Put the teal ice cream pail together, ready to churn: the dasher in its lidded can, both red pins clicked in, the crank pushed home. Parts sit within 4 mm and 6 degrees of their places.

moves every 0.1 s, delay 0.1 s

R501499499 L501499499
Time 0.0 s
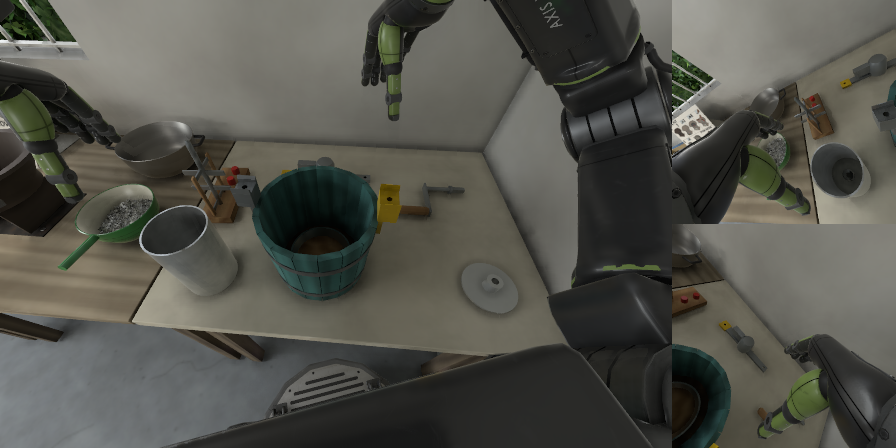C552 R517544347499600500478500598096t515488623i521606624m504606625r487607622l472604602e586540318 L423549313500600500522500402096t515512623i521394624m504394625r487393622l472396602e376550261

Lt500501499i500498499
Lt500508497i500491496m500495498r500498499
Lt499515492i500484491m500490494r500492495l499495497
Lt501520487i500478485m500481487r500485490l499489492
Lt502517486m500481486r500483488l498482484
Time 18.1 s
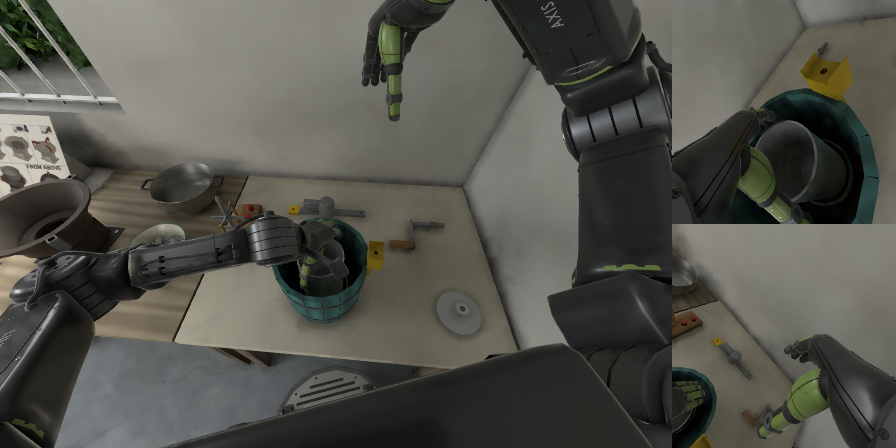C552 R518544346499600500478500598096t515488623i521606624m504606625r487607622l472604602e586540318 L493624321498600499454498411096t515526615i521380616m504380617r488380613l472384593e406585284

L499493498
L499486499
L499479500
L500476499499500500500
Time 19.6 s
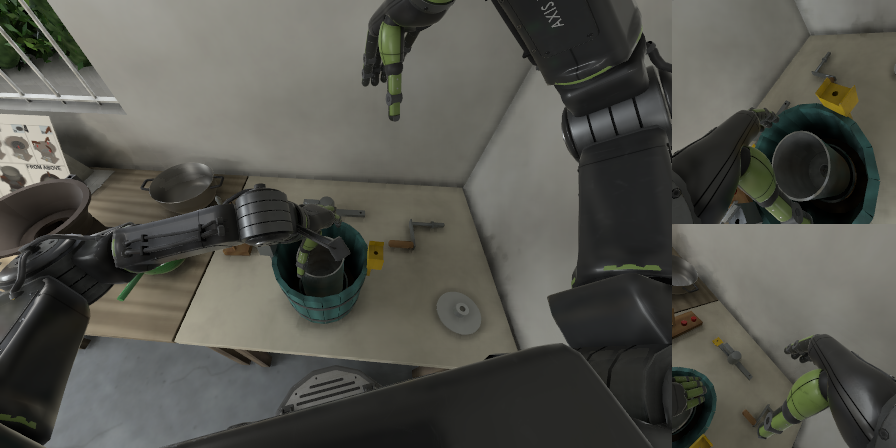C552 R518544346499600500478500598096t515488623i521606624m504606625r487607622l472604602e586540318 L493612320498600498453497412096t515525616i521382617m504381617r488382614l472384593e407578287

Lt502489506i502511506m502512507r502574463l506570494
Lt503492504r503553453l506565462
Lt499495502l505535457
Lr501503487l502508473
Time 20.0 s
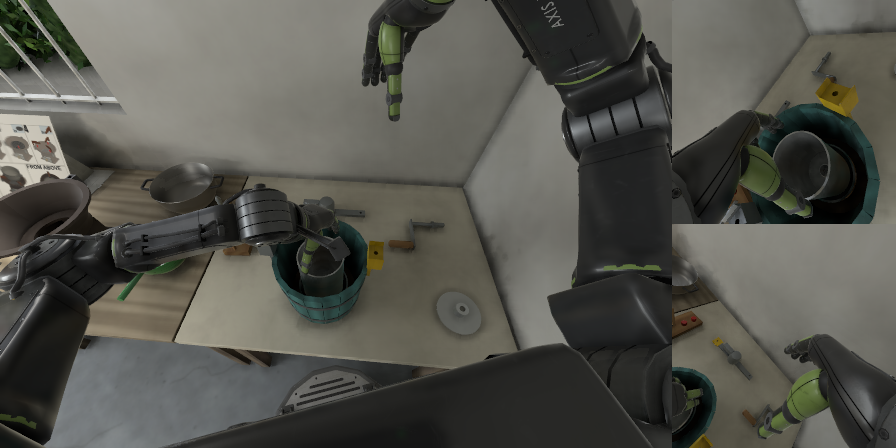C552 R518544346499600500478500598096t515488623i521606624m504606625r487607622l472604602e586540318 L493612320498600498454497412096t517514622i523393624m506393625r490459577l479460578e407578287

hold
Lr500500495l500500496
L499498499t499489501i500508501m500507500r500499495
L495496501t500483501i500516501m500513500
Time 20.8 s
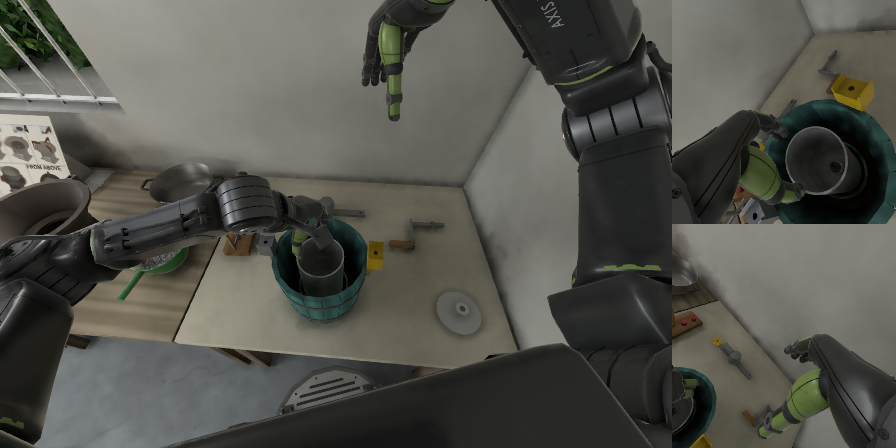C552 R518544346499600500478500598096t515488623i521606624m504606625r487607622l472604602e585540318 L485607325498600499453498412067t515493624i523413625m506410625r490460566l478461560e402576285

L456483522500500499500t500488500i500512500m500512500
L455488524501500499500t500497500i500505500m500512500
L454494524t500498500i500505500m500505500e478491481
L452497525t500498500m500504500
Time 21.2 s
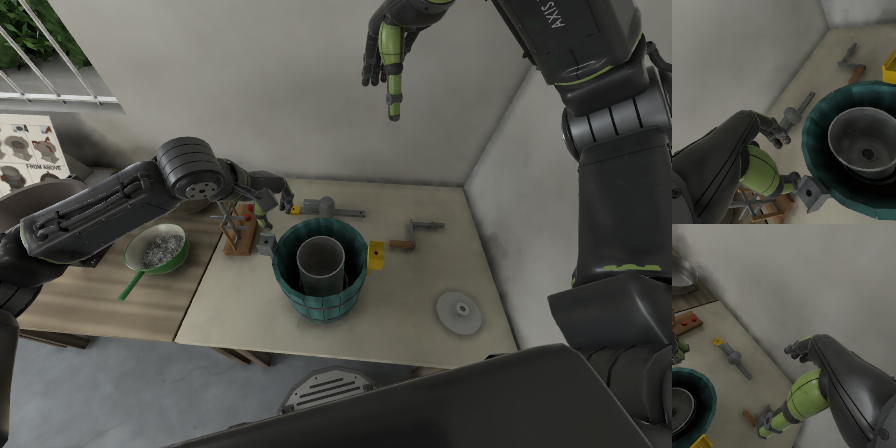C552 R518544346499600500478500598096t515488623i521606624m504606625r487607622l472604602e586540318 L467602335499600499453499412041t515481624i523425625m506425625r490460566l478461560e391571278

L452499525501499500500t500501500i501500500m500499500
L453500525t500493499i500504499m500505499r500500499l501500499
L453501525t500498500i500501500m500502500r500501500l501500500
L453501525501500500500t500491498i499505499m500504499r500500499l500500499
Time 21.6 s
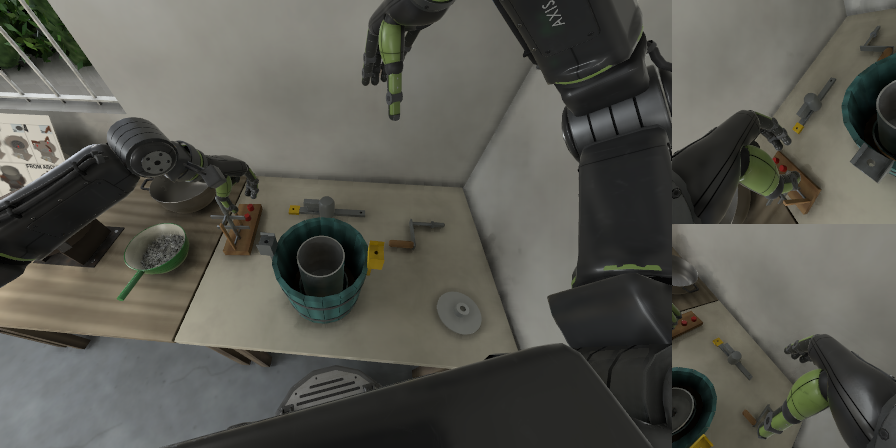C552 R518544346499600500478500598096t515488623i521606624m504606625r487607622l472604602e586539318 L446601347499600499454499411035t515478624i524428625m506428625r490460566l479461560e384569270

L454502524t500501501i500499501m500499501r500500501l500500501
L459505521l500499500
L466507517501499500500t500504501l501500500
L478507511
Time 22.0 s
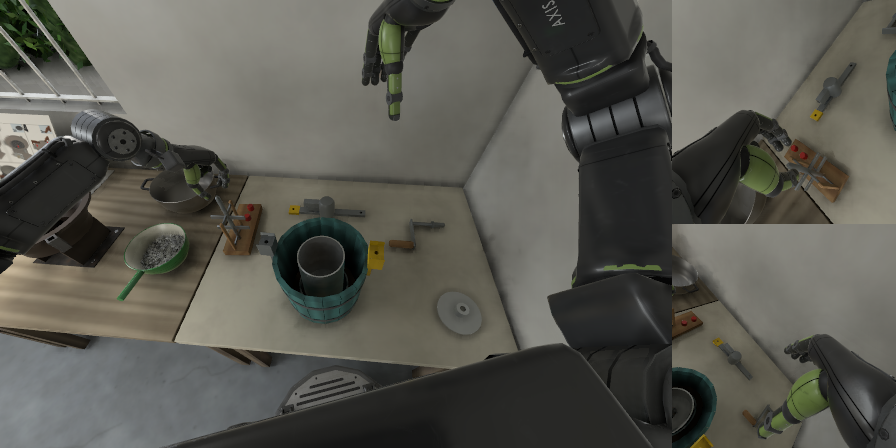C552 R518544346499600500478500598096t515488623i521606624m504606625r487607622l472604602e586539318 L427603358500600500453499412034t515477625i523428626m506428625r490460566l479461560e383569268

L490507505
L497503501
L500500500
hold
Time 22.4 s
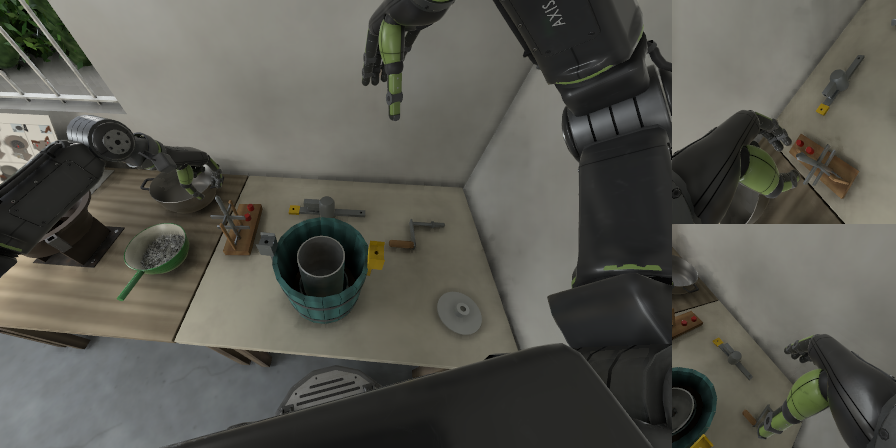C552 R518544346499600500478500598096t515488623i521606624m504606625r487607622l472604602e586539318 L422606360500600500454500411035t515478624i524428626m506428625r490460566l479461560e383570269

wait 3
L502498499
hold
hold
L501499499
hold
hold
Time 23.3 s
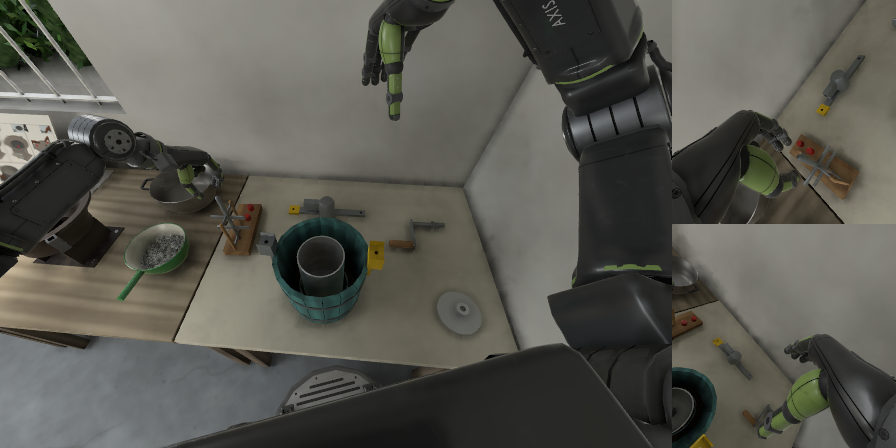C552 R518544346499600500478500598096t515488623i521606624m504606625r487607622l472604602e586539318 L423606360500600500454500411035t515478624i524428626m506428625r490460566l479461560e384570269

L502501499
L503504500
L504508501
L504512501
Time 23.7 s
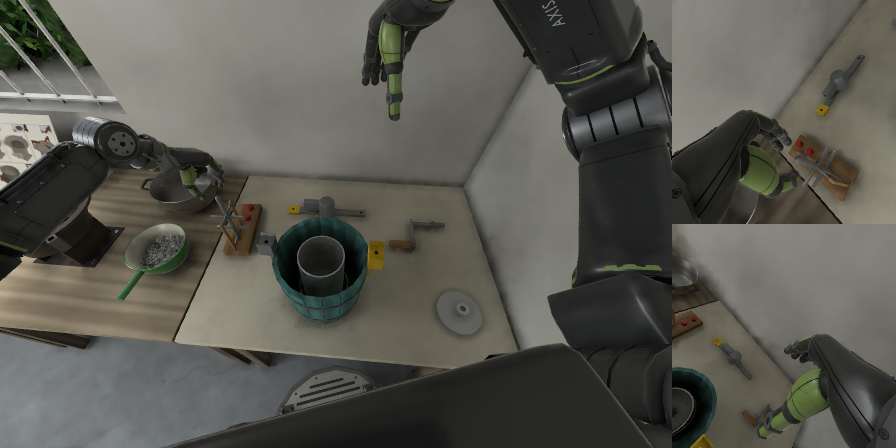C552 R518544346499600500478500598096t515488623i521606624m504606625r487607622l472604602e586539318 L423607361500600500454500411035t515478624i524428626m506428625r490460566l479461560e384570269

L503516500
L501517499e502504501
L500516499
L500514499
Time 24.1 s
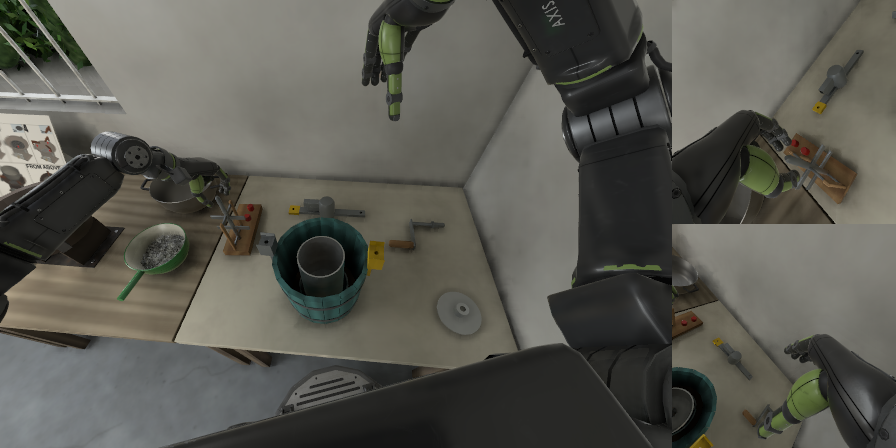C552 R518544346499600500478500598096t515488623i521606624m504606625r487607622l472604602e586540317 L424615361500600500454500411035t515478624i524428626m506428625r490460566l479461560e385573269

L501511498
L500505499
L500501499
hold
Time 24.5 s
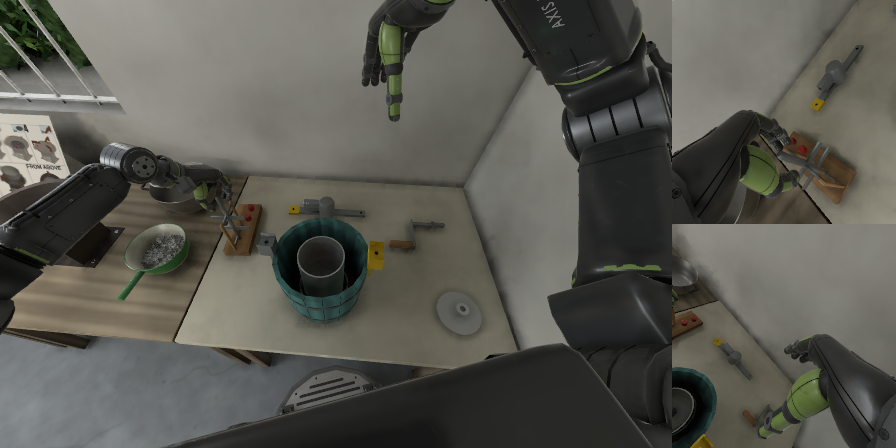C552 R518544346499600500478500598096t515488623i521606624m504606625r487607622l472604602e586540318 L424619361500600500454500411035t515478624i524428626m506428625r490460566l479461560e385575269

hold
Lt500494500i500506500m500505500
hold
Li500507500m500505500
Lt500496500i500507500m500506500
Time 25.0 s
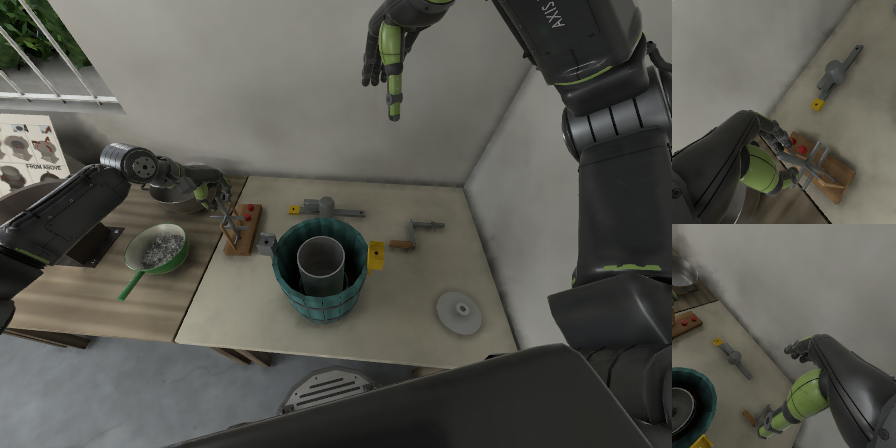C552 R518544346499600500478500598096t515488623i521606624m504606625r487607622l472604602e586540318 L424619361500600500454500411026t515473624i524433626m506432626r490460566l479461560e385575269

Lt500496500i500507500m500505500
Lt500496500i500507500m500506500
Lt500496500i500507500m500506500
Lt500496500i500507500m500506500
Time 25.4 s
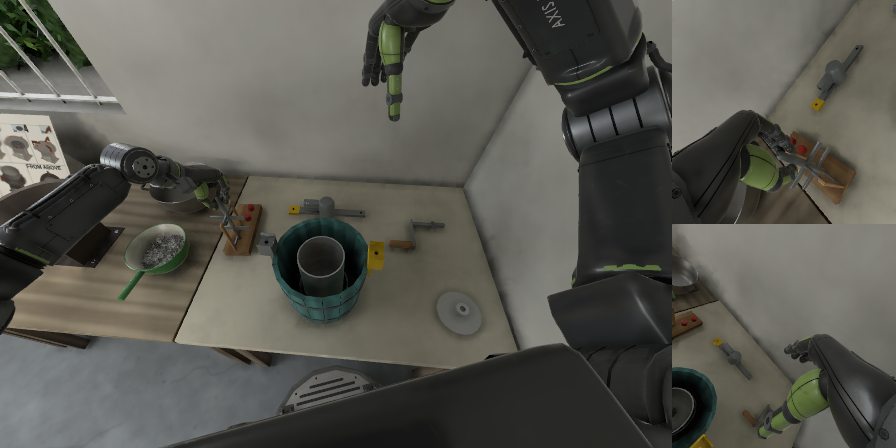C552 R518544346499600500478500598096t515488623i521606624m504606625r487607622l472604602e586540318 L424619361500600500454500411014t515469624i524441626m506439626r490460566l479461560e385575269

Lt500496500i500507499m500506500
Lt500495500m500506500
Lt500499500m500506500
Lt500496498i499503499m500502498r500500499
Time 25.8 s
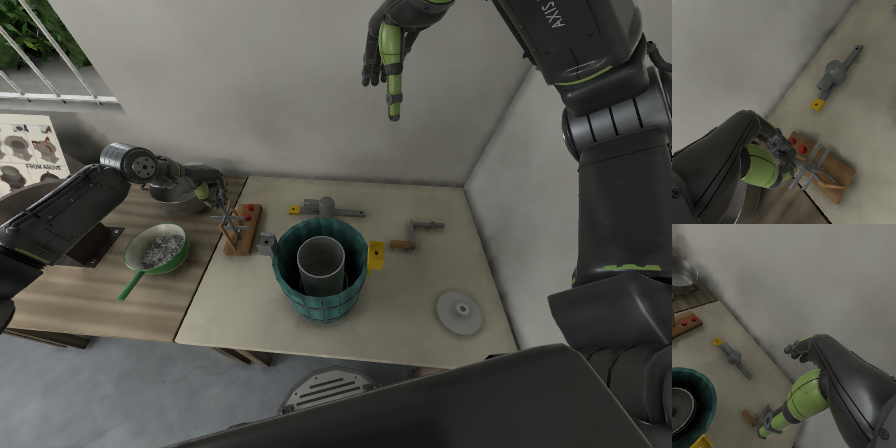C552 R518544346499600500478500598096t515488623i521606624m504606625r487607622l472604602e586540318 L424619361500600500454500411005t515466625i524448626m506445626r490460566l479461560e385575269

Lt500490497i499505499m500503497r500500498l500500498
Lt501487496i499504498m500503497r500500497l500500497
L501499499t501489497i499504498r500500497
Lt501490497i499505498m499507497r500500497l501500497
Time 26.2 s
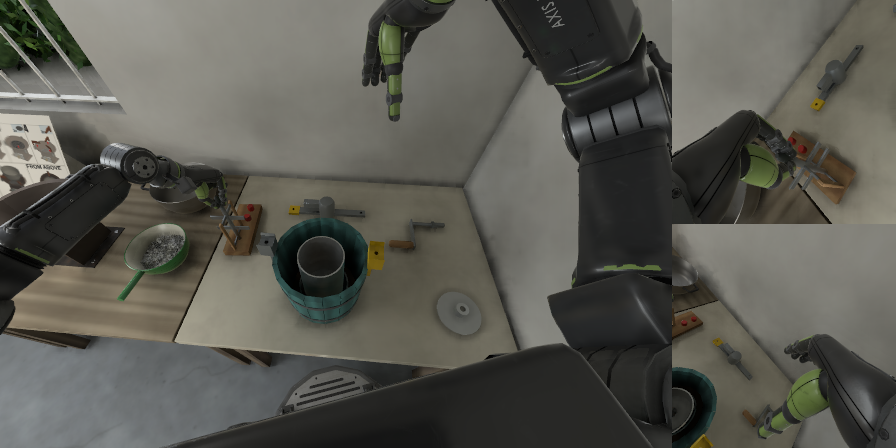C552 R518544346499600500478500598096t515488623i521606624m504606625r487607622l472604602e586540317 L424619361500600500454500411002t515464624i524449625m507444626r490460564l479461557e385575269

Lr500500497
Lt501490497r500500497l501499498
Lt501489497m500507497r500500497l500500498
Ll500500498
Lr500499497l500500498
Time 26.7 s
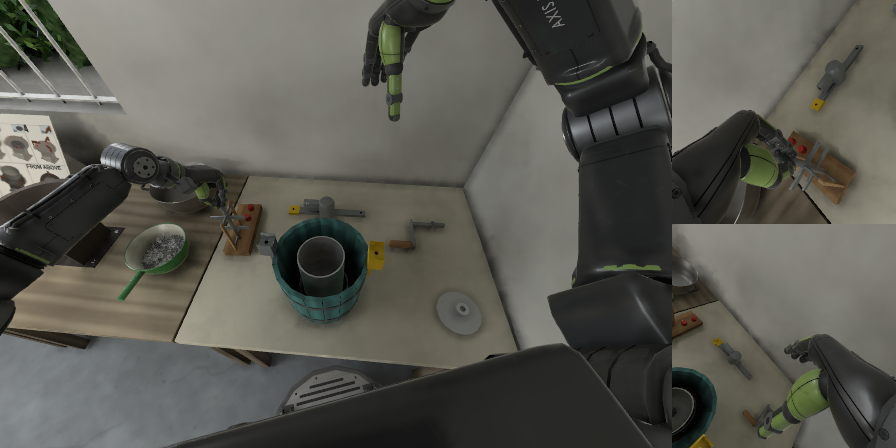C552 R518544346499600500478500598096t515488623i521606624m504606625r487607622l472604602e586540318 L424619361500600500454500411001t516464624i524451625m506445626r491460560l479460554e385575269

L500497499t501488496m499508496l500499498
L500494499
L500488499i498504498r499499499l500499499
L501480499t501487495i498505498m500509496r499499499l500499499
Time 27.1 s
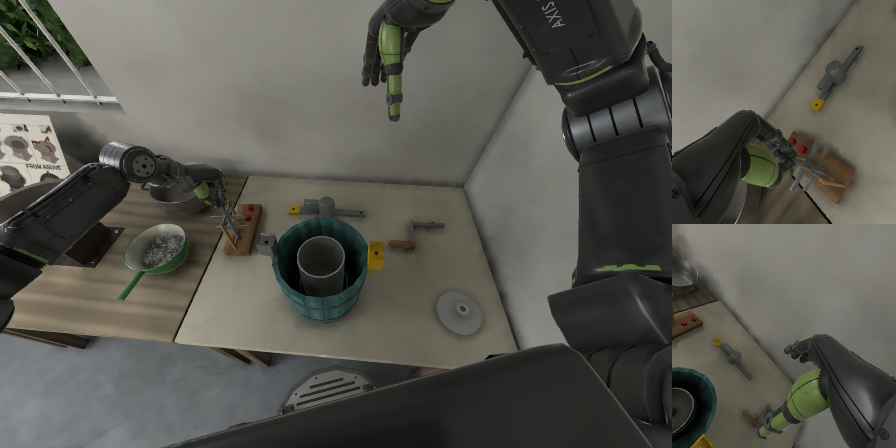C552 R518544346500600500478500598096t515488623i521606624m504606625r487607622l472604602e586540317 L424618361500600500454500411001t516463624i524451625m506445626r491459557l479460552e385574269

L502473498
L505469497r500499499l500499499
L510466495m499510495r500498499
L516462491
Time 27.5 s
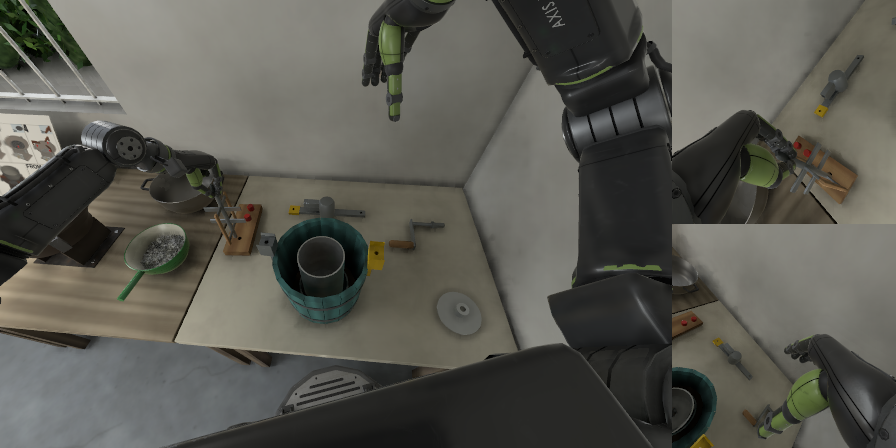C552 R518544346500600500478500598096t515488623i521606624m504606625r487607622l472604602e586540317 L426607361500600500454500411000t516463624i524451625m506444626r490458556l478458551e384571269

L522459488
L525457486e501482506
L527456485500501499500e502481507
L527456484e505480510
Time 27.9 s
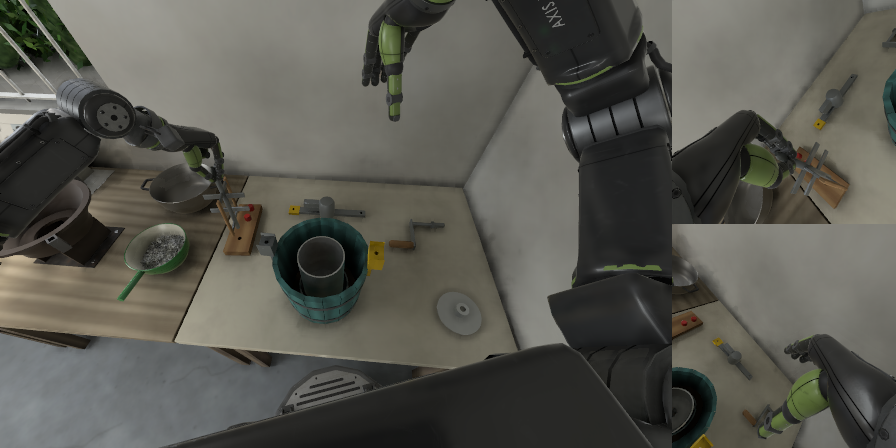C552 R518544346500600500478500598096t515488623i521606624m504606625r487607622l472604602e586540317 L435589355500600501454500411000t516463624i524451625m505445626r490457556l478458551e384564271

L528456484e506479510
L527456485499500500500t500487496
L528458485
L530461483
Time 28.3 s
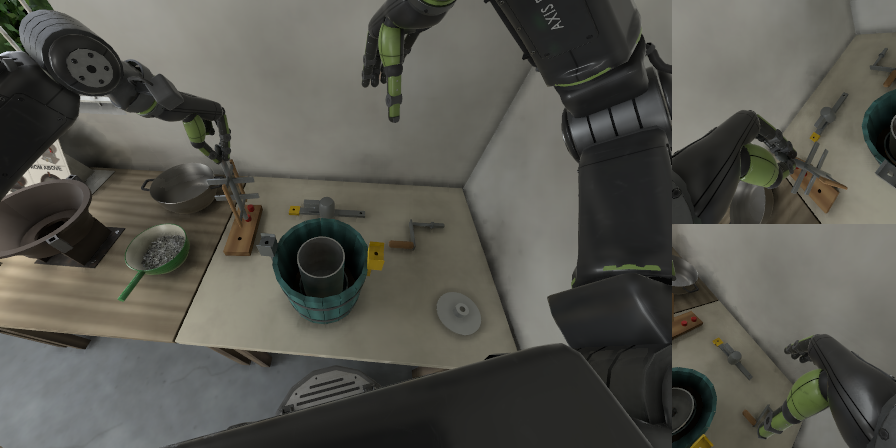C552 R518545346499600500478500598096t515488623i521606624m504606625r487607622l472604602e586540317 L447571349500600500454500411000t516463624i524451625m505445626r490457556l478458551e386555275

L533467480
L537475478
L542482476
L543489475
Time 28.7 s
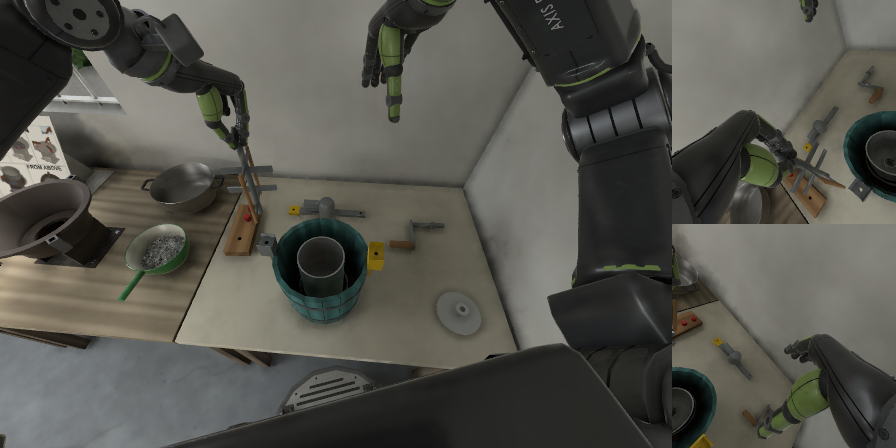C552 R518545346500600500478500598096t515488623i521606624m504606625r487607622l472604602e586540317 L462559340500600500454500411000t516463624i524451625m505445626r490457556l478458551e392547281

L543497475
L543506475t499488495e518494513
L542513475499501499500
L539520476
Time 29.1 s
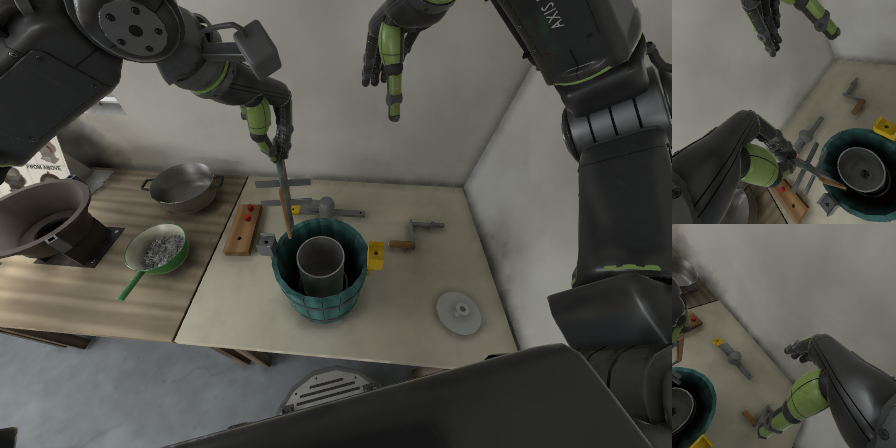C552 R518544346499600500478500598096t515488623i521606624m504606625r487607622l472604602e586539317 L481559329499600500454500411000t516463624i524451625m505445626r490457556l478458551e400542287

L532524480
L524528485
L514526490
L505519494
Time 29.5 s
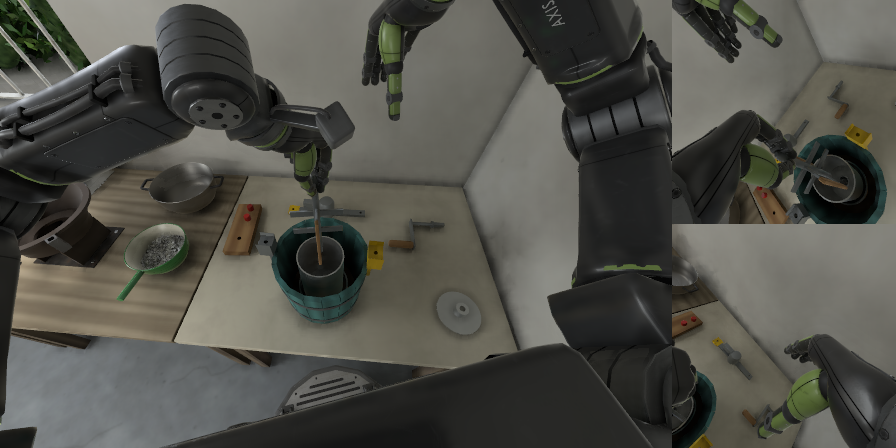C552 R518544346499600500478500598096t515488623i521606624m504606625r487607622l472604602e585539318 L494571322500600500453500412000t515463624i524451625m505445626r490457556l478458551e407545292

L500510497
hold
hold
L500498499
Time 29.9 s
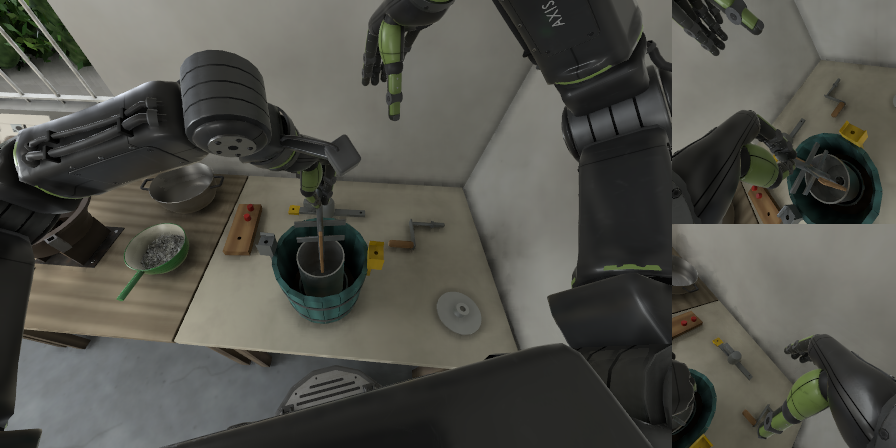C552 R518544346499600500478500598096t515488623i521606624m504606625r487607622l472604602e586539318 L494575321500600500453500412000t515463624i524451625m505445626r490457556l478458551e408549293

hold
hold
L498499498501500500500
L497500498502500500500
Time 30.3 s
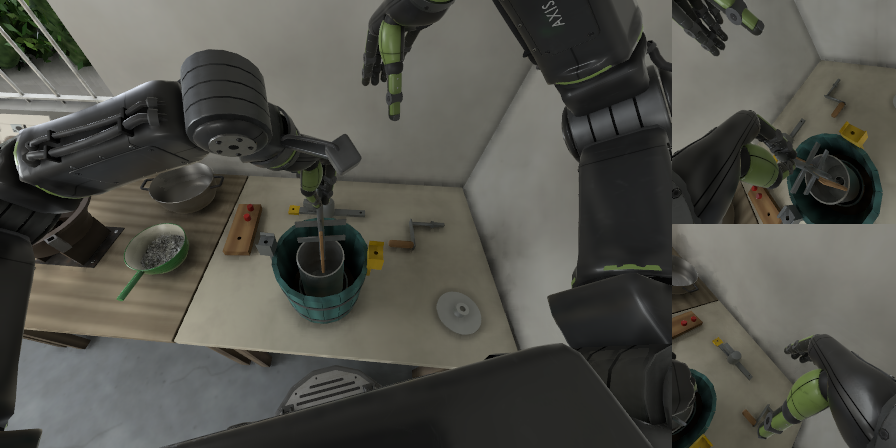C552 R518544346499600500478500598096t515488623i521606624m504606625r487607622l472604602e586539317 L494575321500600500453500412000t515463624i524451625m505445626r490457556l478458551e408549293

L497500497503500500500
L497501496504500500500
L496503496504500499500t498488496m500511494
L497508497
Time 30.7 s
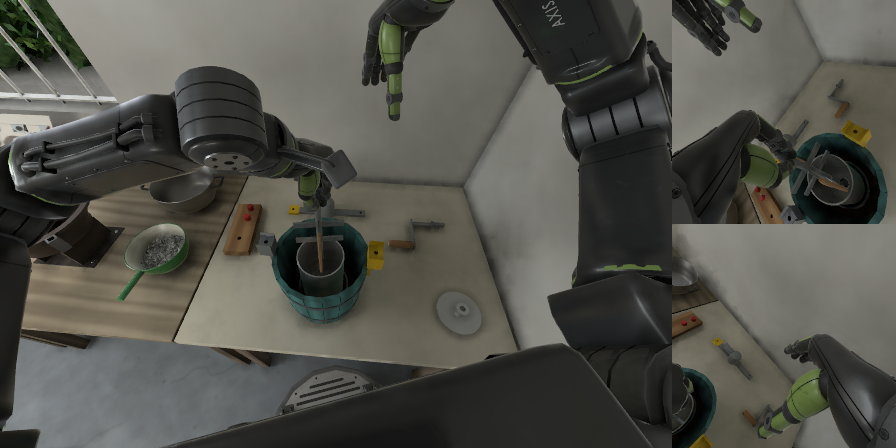C552 R518544346499600500478500598096t515488623i521606624m504606625r487607622l472604602e586539318 L493576321500600505453505412000t515463624i524451625m505445626r490457556l478458551e407549292

L498513498501500500500
L499520498
L499526499
L499531499e498517497
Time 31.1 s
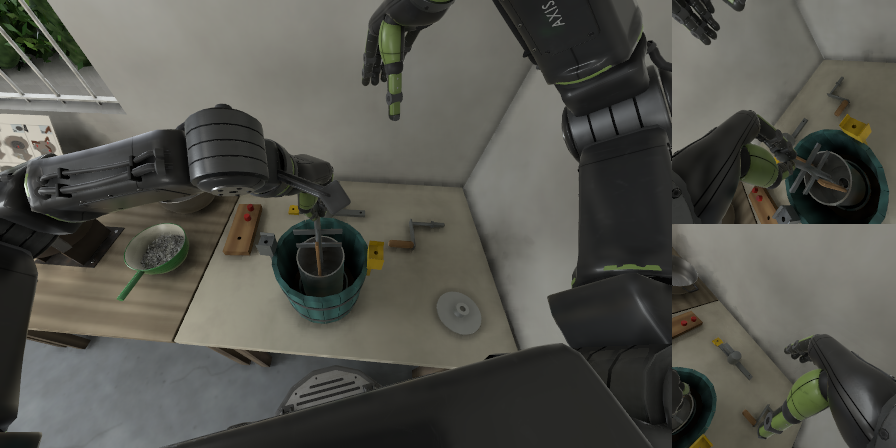C552 R518544346499600500478500598096t515488623i521606624m504606625r487607622l472604602e586539318 L493584321501600507453506412000t515463624i524452625m505445625r490457556l478458551e405554291

L499533498e497519496
L499534497e496521495
L500534498e499520496
L500532498
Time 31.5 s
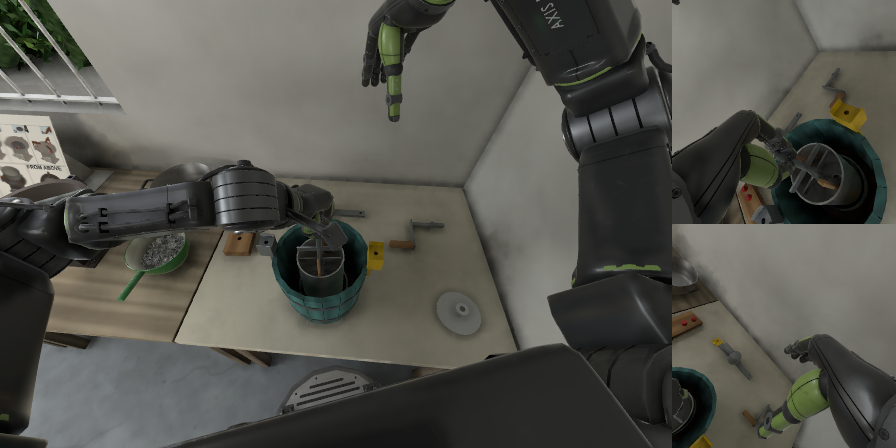C552 R518544346499600500478500598096t515488623i521606624m504606625r487607622l472604602e586540318 L493600321501600507453506412000t515463624i524452625m505445625r490457556l478458551e404563289

L499530498
L499523499
L499515499
L499509498
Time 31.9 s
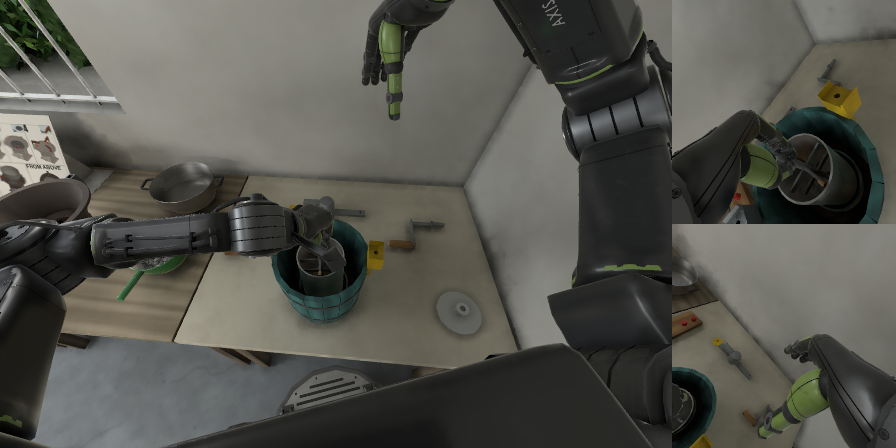C552 R518544346499600500478500598096t515488623i521606624m504606625r487607622l472604602e586539318 L493611321501600506453506412000t515463624i524452625m505445625r490457556l478458551e403571287

L500508498
L500507499
L500504499
hold
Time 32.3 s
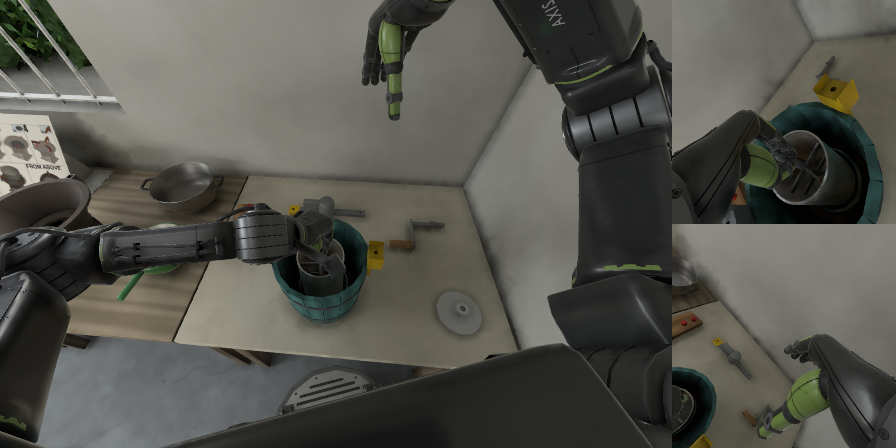C552 R518544346499600500478500598096t515488623i521606624m504606625r487607622l472604602e586539318 L493615321501600507453507412000t515463624i524452625m505445625r490457556l478458551e403574287

L499501498
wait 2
R496502501 L499500499t500493498i499501500m500505498
R491507504e500498500 L499499499t500499500i500499500m500501500
R484514508e498494500 Lt500502500i500498500m500498500
